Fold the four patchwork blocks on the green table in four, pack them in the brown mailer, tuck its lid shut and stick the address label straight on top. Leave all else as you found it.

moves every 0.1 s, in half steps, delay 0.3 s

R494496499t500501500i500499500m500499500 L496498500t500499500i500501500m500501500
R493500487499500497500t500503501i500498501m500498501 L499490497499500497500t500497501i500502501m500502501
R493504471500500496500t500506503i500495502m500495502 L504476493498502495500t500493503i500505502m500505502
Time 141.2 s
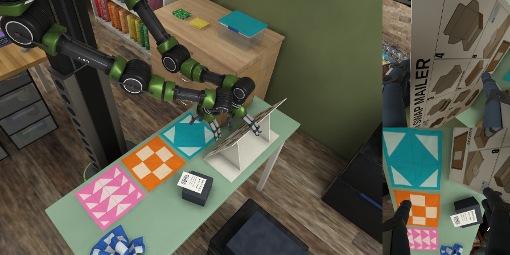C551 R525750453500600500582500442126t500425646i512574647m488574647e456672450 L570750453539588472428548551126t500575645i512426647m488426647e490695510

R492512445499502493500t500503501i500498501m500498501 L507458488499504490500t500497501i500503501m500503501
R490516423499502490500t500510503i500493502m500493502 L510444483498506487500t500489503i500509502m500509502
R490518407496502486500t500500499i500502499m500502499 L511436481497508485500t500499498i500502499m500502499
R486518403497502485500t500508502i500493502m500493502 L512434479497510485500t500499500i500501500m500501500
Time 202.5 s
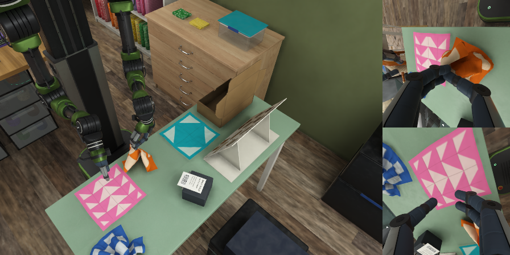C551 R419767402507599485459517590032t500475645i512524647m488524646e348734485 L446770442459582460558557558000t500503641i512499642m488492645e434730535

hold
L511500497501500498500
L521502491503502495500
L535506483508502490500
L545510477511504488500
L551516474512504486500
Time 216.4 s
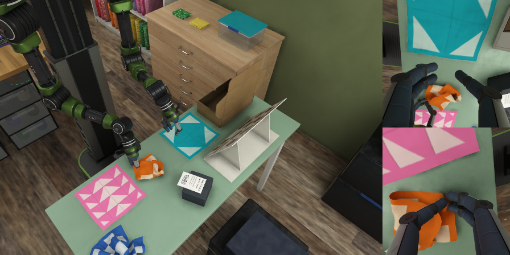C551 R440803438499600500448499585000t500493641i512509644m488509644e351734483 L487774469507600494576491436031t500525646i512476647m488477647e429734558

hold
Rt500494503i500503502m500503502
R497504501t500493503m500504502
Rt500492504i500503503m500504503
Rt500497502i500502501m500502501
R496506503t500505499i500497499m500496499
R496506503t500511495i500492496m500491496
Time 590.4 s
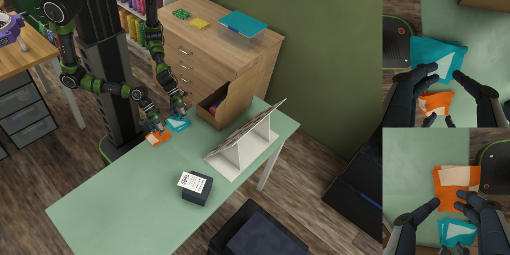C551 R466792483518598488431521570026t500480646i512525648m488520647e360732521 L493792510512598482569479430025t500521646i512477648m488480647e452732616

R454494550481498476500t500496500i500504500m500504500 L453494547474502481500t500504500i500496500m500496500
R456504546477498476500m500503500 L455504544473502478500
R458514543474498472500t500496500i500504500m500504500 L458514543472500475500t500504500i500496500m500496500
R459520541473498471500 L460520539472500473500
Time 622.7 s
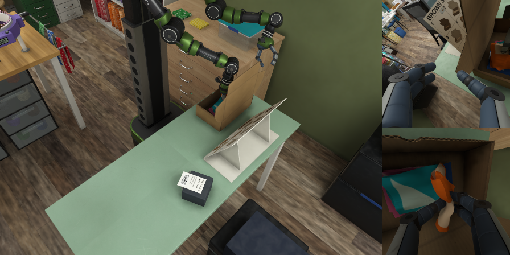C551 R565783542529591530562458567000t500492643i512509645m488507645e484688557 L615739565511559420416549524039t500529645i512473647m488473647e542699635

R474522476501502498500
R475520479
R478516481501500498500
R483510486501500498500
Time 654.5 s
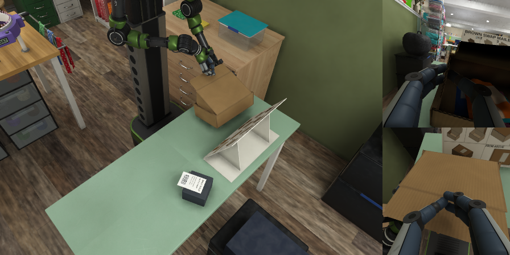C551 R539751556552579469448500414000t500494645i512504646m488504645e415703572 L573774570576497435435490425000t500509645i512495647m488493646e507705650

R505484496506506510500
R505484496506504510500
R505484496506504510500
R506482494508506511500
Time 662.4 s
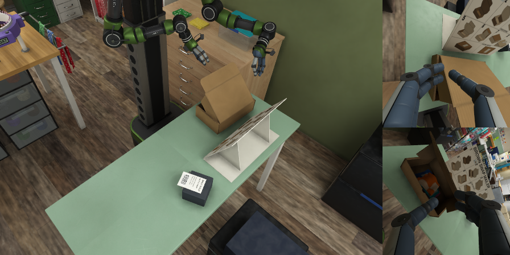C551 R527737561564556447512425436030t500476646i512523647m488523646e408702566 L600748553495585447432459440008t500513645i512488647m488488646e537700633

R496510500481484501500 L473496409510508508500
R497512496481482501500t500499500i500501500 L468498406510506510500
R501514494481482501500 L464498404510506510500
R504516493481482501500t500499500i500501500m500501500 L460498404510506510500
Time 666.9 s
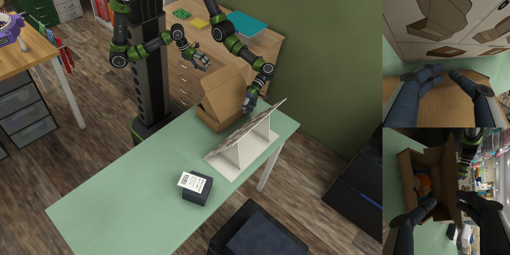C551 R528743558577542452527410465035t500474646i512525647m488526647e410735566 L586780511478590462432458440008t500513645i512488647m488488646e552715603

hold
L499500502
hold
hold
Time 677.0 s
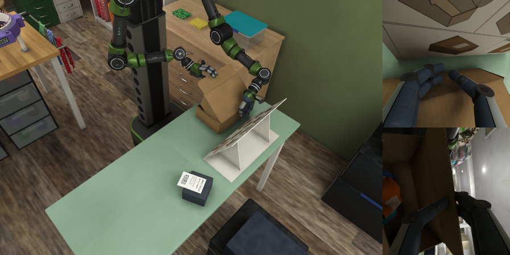C551 R541752549584493446491400500000t500495643i512511647m488509646e407737565 L583789514477590462431458441008t500513645i512488647m488487647e551720605

R509506491495500504500
R508508493495498504500 Lm500503500
R511508492495498504500
R499500502500500500500t500512494i500484493m500486494 L499500502500500500500m500504500
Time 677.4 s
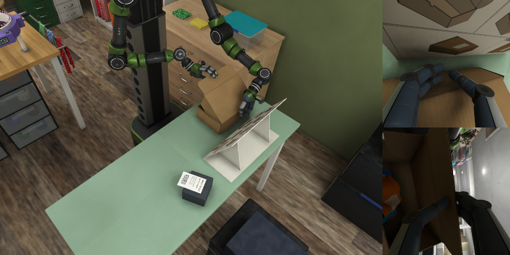C551 R541752549584493447493400502000t500496643i512511647m488509647e407737566 L583789514477590462431458441009t500513645i512488647m488487647e551720604

R499498502
Lm500505499
hold
L497498501
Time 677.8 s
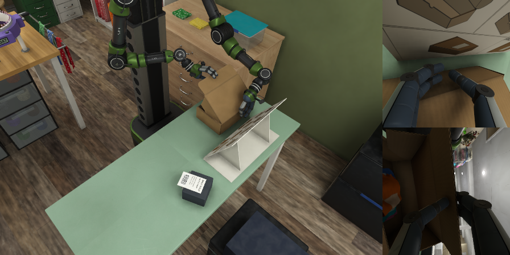C551 R541753549585493448494400503000t500497643i512512648m488510647e407737566 L583789514476589462430457443009t500513645i512488647m488487648e552719604

Lm500502499
hold
Rt500507497i500490496m500491497
R502498501502502501500t500501499i500498499m500498499 Lm500500499
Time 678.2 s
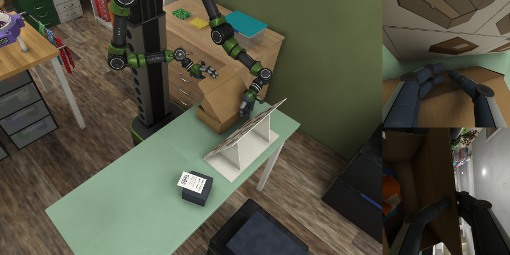C551 R541753549585493447493400502000t500497643i512512648m488510647e407737566 L583789514476590462430457442007t500513645i512488647m488490647e552719604

R502498501504504500500t500499500i500501500m500501500
R501496503507504499500t500497500i500502499m500502499
R499492502510506499500t500499500i500499499m500500499 Lm500499500
R497488505514508499500t500498500i500500499m500500499
R493484508519510499500t500490502i500505500m500506500 Lm500499501
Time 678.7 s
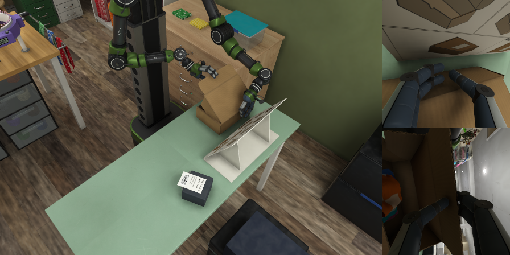C551 R541753549584494446494400501001t500496643i512515648m488512648e407737566 L583789513476590462430457442007t500513645i512488647m488490646e552719604

R490478513522510498500t500485502i500507499m500508499 Lm500499501
R486472517523512499500i500505500m500506500
R485468519528514499500t500493501i500501500
R482466520531516499500i500499500m500500501
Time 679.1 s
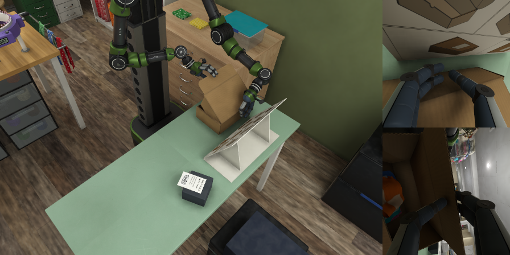C551 R541751549582498442493400493010t500490644i512517647m488516647e409737565 L583789513477590462431457442008t500513645i512488647m488489646e551720604

R481464522531518499500m500499500
R481464522533518498500t500501500i500498499
R484462521533518498500t500501500
R486464517533518498500m500498500
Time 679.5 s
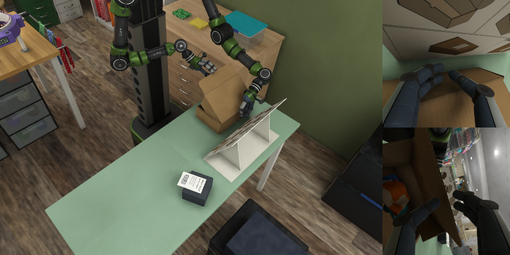C551 R538746552577507437491403479023t500480645i512520647m488520647e410738565 L583789513477590462431457442008t500513645i512488647m488488647e551720604

R490468513533518498500t500504499i500496499m500496499
R492472510535518499500t500500501i500500501m500499500
R497474505535518499500t500506498i500496499m500495498
R499478502534518501500t500499500i500501500m500499500
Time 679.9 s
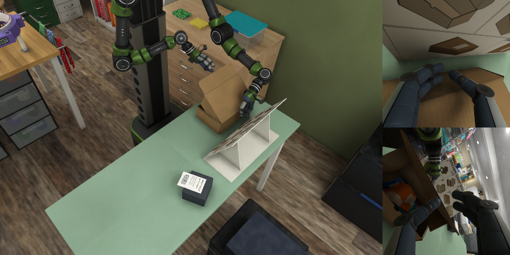C551 R536741555571518432488408463021t500481645i512519646m488518647e413738564 L583789513477590462431457442008t500513645i512488647m488488647e551720604

R500478500533518498500t500505498i500496499m500496499
R501480498533518498500t500498501i500501501m500502501
R501480498533518498500t500504499i500496499m500497499
R500480496535518499500t500498502i500501501m500502501
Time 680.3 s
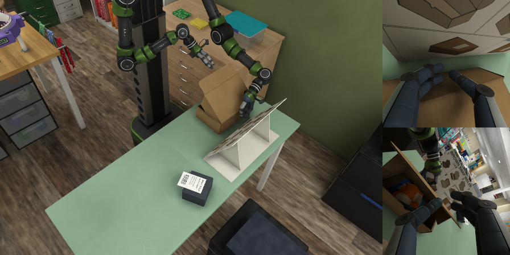C551 R535738555564532430483417447015t500484644i512516646m488515646e419739566 L583789513477590462431457442008t500513645i512488647m488488647e551720604

R500480496535518499500t500502499i500497499m500497499
R501482494535518499500t500499501i500500501m500500501
R503484495532518500500t500503499i500498499m500498499
R503486495532518500500t500499501i500500501m500500501
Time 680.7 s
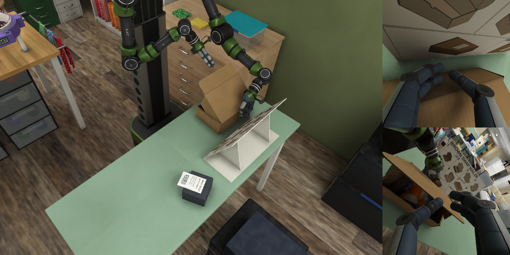C551 R535735555557544431476428435013t500485645i512515646m488515646e425740568 L583789513477590462431457442008t500513645i512488647m488488647e551720604

R503486495533518498500t500501500i500498500m500499500
R504486493533520498500t500505498i500495499m500496499
R504488493535520499500t500500501i500499500m500500501
R505490491535518499500t500503499i500497499m500497499
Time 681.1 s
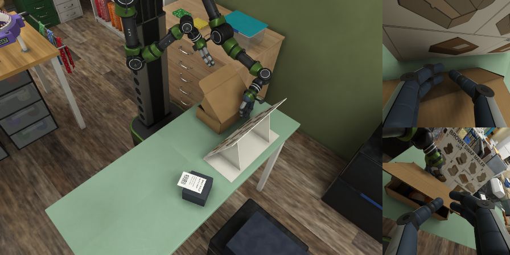C551 R536733554550557435469441425011t500486645i512514646m488513646e431740569 L583789513477590462431457442008t500513645i512488647m488488647e551720604

R505494491535518499500t500498502i500500501m500500501
R506496490533518498500t500501500i500499500m500498500
R510500487533518498500t500505498i500496499m500495499
R516502484533518498500t500504500i500496500m500496500
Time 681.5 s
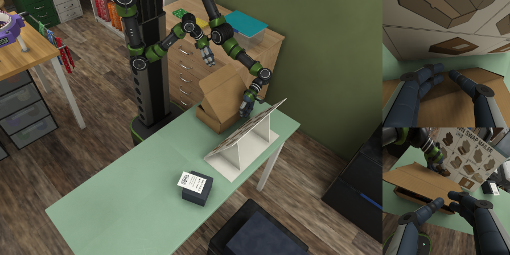C551 R537732553544568442460457419006t500488644i512511646m488511646e437740570 L583789514477590462431457442008t500513645i512488647m488488647e551720604

R522506480533518498500m500496501
R527510476535518499500t500501502i500497501m500497501
R532514472535518499500t500503501i500496500m500496500
R535516469533518498500t500501500i500499500m500498499
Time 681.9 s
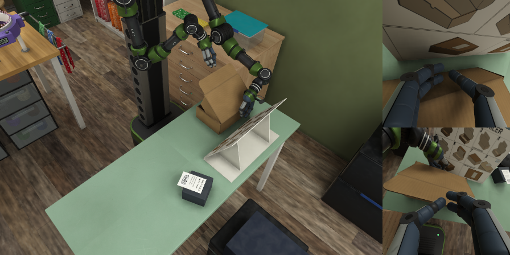C551 R539732551540578451452472417000t500491644i512508646m488508646e442740569 L583789514477590462431457442008t500513645i512488647m488488647e551720604

R535518469531516499500t500507497i500495498m500494498
R533518473528516499500t500512494i500491496m500490496
R526516478523512499500t500516491i500488494m500487494
R520512484517510498500t500510495i500492497m500491496
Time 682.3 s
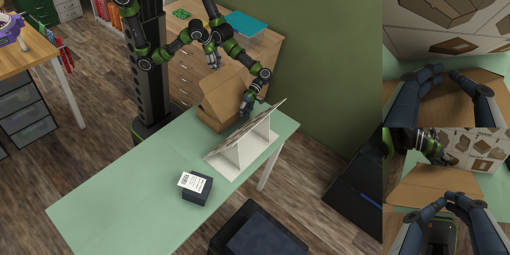C551 R544735546536586463444488418000t500493645i512505646m488505646e448739567 L583789513477590462431457442008t500513645i512488647m488488647e551720604

R510506490t500502499i500498499m500497499
Rt500499501i500501501m500499500
Rt500499500m500500499
Rm500500499
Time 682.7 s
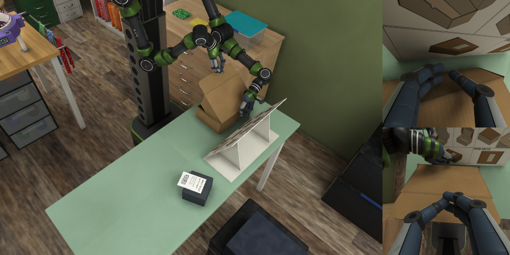C551 R549737543534590472438498421000t500497643i512503645m488502646e452738564 L583789513477590462431457442008t500513645i512488647m488488647e551720604

hold
Rm500499500
R495502504t500501500i500499499
R492506507t500502500m500498500
R488512514
R484516516i500499500
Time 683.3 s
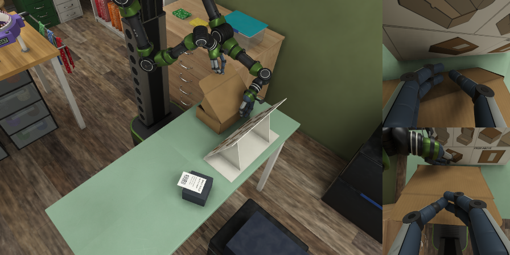C551 R549738542534590472438499422000t500495644i512504646m488503646e452738564 L583789514477590462431457442008t500513645i512488647m488488647e551720604

R482520520
R480522519
R480524519
R481524517
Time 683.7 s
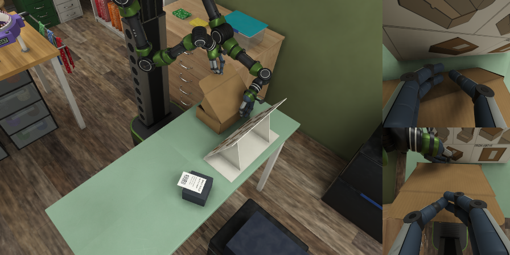C551 R547740544534590472437499422000t500495645i512504646m488503646e450739565 L583789513477590462431457442008t500513645i512488647m488488647e551720604

R484526516
R484528516
R484530516
R485530515
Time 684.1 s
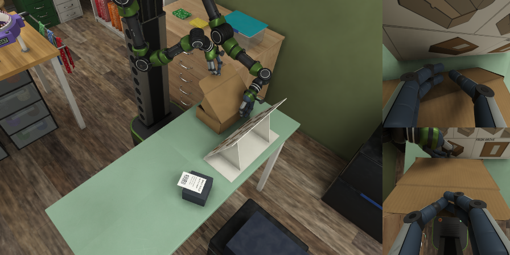C551 R545743547534590472438499422000t500495645i512504646m488503646e444739566 L583789514477590462431457442008t500513645i512488647m488488647e551720604

R485530515
R486530513
R486532513
R488532514499498497500
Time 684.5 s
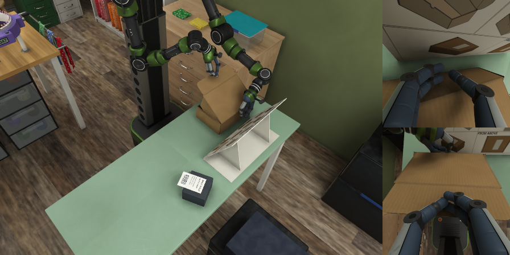C551 R543748549534590472437499422000t500495645i512504646m488503646e440740568 L583789513477590462431457442008t500513645i512488647m488488647e551720604

R488532514
R488532514
R489532512499498497500
R489532512
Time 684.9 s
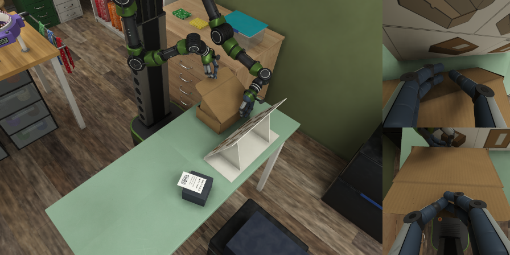C551 R541753551534590472438500422000t500495645i512504646m488503646e435740569 L583789513477590462431457442008t500513645i512488647m488488647e551720604

R490532510498498499500
R490532510498498499500
R491534509499496497500
R491534509497496496500
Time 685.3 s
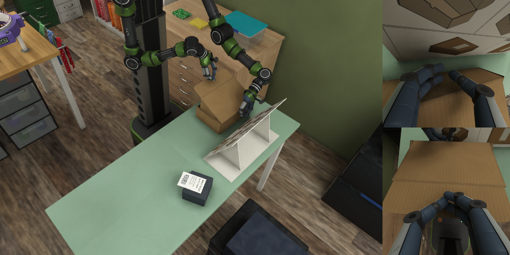C551 R539758553536589472439500421000t500495645i512504646m488503646e430740570 L583789513477590462431457442008t500513645i512488647m488488647e551720604

R492534507
R492534507497498496500
R492534507496498495500
R492534507496498495500
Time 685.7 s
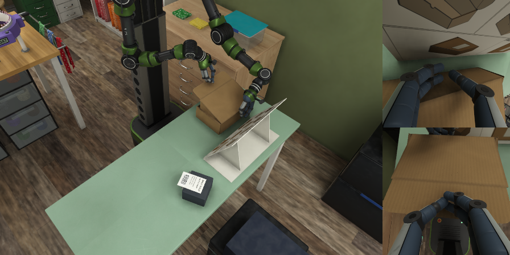C551 R538764554537588472440500420000t500495645i512504646m488503646e426740571 L583789513477590462431457442008t500513645i512488647m488488647e551720604

R492534507496496495500
R494534506496496495500
R495534504
R495532504498498495500
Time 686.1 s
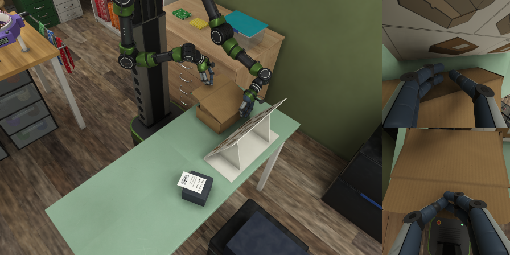C551 R537769555539587471441499419000t500495645i512504646m488503646e422740571 L583789513477590462431457442008t500513645i512488647m488488647e551720604

R496526503497498496500
R496522503497498496500
hold
hold
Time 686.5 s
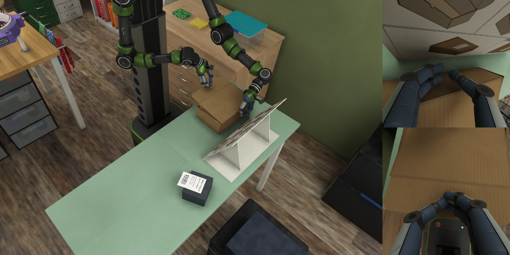C551 R537774556542586470442500418000t500495645i512504646m488503646e419739571 L583789513477590462431457442008t500513645i512488647m488488647e551720604

hold
hold
hold
hold
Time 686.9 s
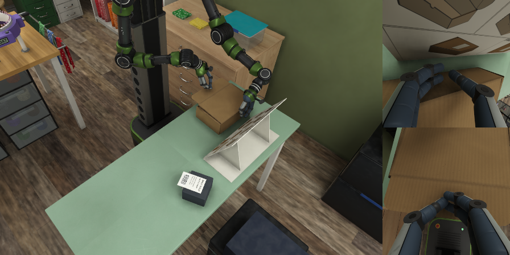C551 R536776556543585469443499418000t500495645i512504646m488503646e417739572 L583789513477590462431457442008t500513645i512488647m488488647e551720604

L500490500499498497500
L501482498499496493500
L502470497500494488500
L499462497499492486500
L499458497498490483500
L496458500498490483500
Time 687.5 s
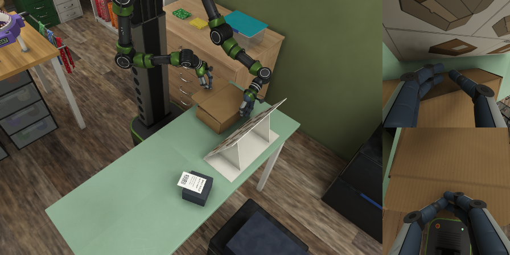C551 R536776556543585469443499418000t500495645i512504646m488503646e417739572 L584788513479590462431459441008t500513645i512488647m488488647e551720605

L493456501498492487500
L489454503
L483458506
L477468512
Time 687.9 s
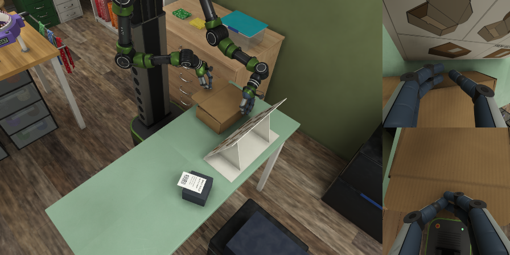C551 R536776556543585469443499418000t500495645i512504646m488503646e417739572 L584782513489591460430465438008t500513645i512488647m488488647e545725609

L472484517
L473498519
L478510515
L488514509
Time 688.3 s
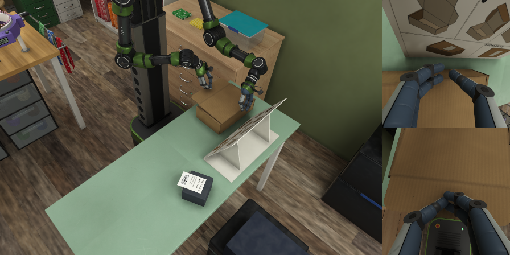C551 R536776556543585470443499418000t500495645i512504646m488503646e417739572 L582776514491591460431466437008t500513645i512488647m488488647e542728612

L494512503
hold
hold
L499500502
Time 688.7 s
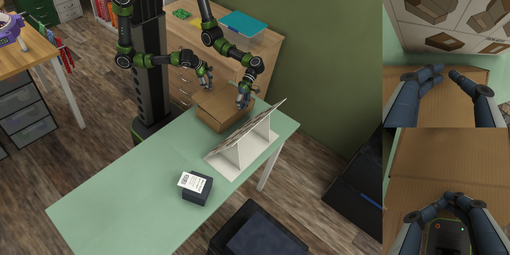C551 R536776556543585469443499418000t500495645i512504646m488503646e417739572 L579777516491591460430466437008t500513645i512488647m488488647e539730614

Rt500501499
hold
L499502502
Rt500502500 L499506502
L499512502
L497514501
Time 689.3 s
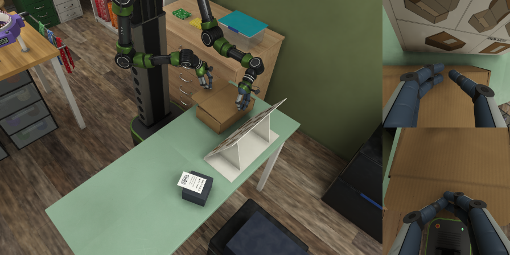C551 R536776556543585469443499418000t500495644i512504646m488503646e417739572 L579778516491591460430465437008t500513645i512488647m488488647e539730614

L497516501
L497516501
L497518501m500498501
hold
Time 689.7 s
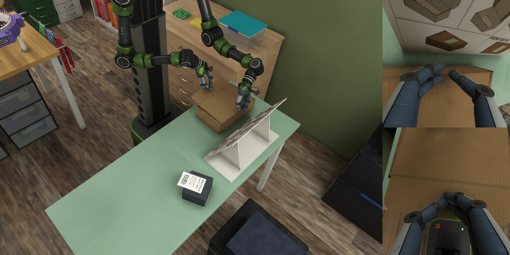C551 R536776556543585469443499418000t500495645i512504646m488503646e417739572 L579779516491591460430465437007t500513645i512488647m488489646e539730614

L496512500500500500500m500494503
Lm500492504
hold
Lm500490505
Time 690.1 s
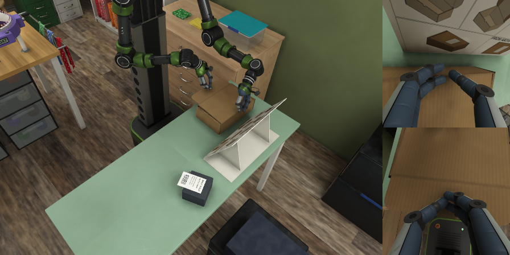C551 R536776556543585469443499418000t500495645i512504646m488503646e418739572 L579781516491591460430465437005t500513645i512488647m488493644e539730614

Lm500489505
Lm500488506
Lm500487506
Lm500486506
Lm500485507
Lm500484507
Lm500483507
Lm500482507
Lm500482507
Lm500481507
Lm500480507
L496512500m500479507
hold
Lm500478507
Lm500478507
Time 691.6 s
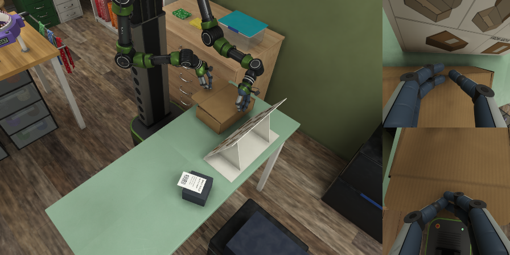C551 R536776556543585469443499418000t500495645i512504646m488503646e418739572 L579780516491591460430465437006t500513645i512488647m488491645e539730614

Lm500477507
L497512501
Lm500476507
hold
Lm500476506
Lm500475506
L499512502
Lm500475506
hold
Lm500474506
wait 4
Lm500473505
hold
hold
R500502500
R499506502499500497500 Lm500473506
R498510503
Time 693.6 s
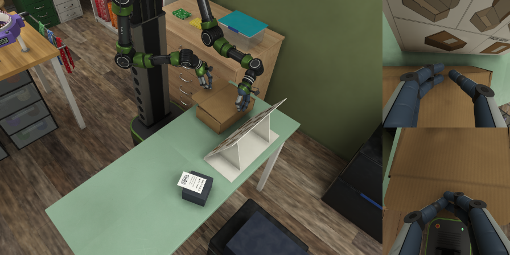C551 R536776556543585469443500418000t500495645i512504646m488503646e418739572 L578779515491591459431465437008t500513645i512488647m488488646e539730614

R497514505497498496500
R495514504496498495500
R495514504496498495500
R495516504496498495500
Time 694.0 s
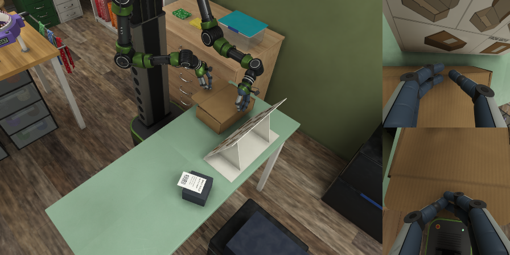C551 R536777556544584469443500418000t500495645i512504646m488503646e417739572 L578779515491591459431465437008t500513645i512488647m488488646e539730614

R497516505496498495500 Lm500473506
R498518503497498494500
R498518503496496491500
R498518503494496490500
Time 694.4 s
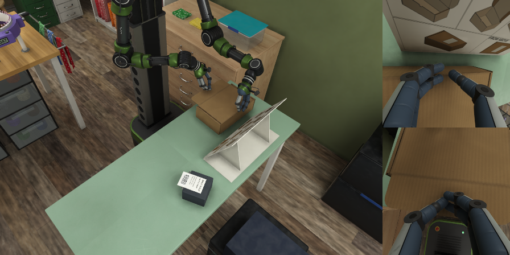C551 R535779556546582468444500417000t500495645i512504646m488503646e415739572 L578779515491591459431465437008t500513645i512488647m488488646e539730614

R498520503492494489500
R499520502491494488500
R499522502492494486500 Lm500473506
R500524500492494486500
